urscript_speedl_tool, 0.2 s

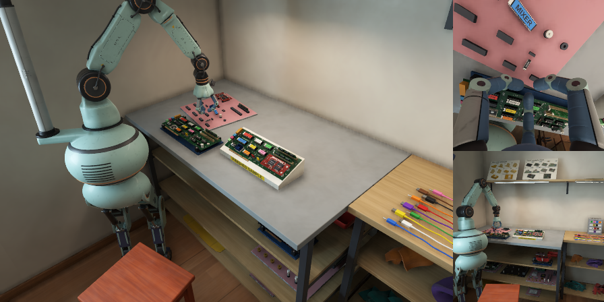R -148 735 1454, 0 100 -1, 51 -1 -86, 19, tips 0 -17 132, 15 9 133, -15 9 132. Base. Camera 805, -3 55 83, 100 6 0

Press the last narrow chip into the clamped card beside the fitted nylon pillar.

speedl(in_tool([0.005, -0.002, 0.013, 0.02, 0.00, 0.01]), a=5)
rq_move(221)
set_thumb([0.000, 0.000, 0.000])
set_index([0.000, 0.000, 0.000])
set_middle([0.000, 0.000, 0.000])
set_base([0.000, 0.000, 0.00])
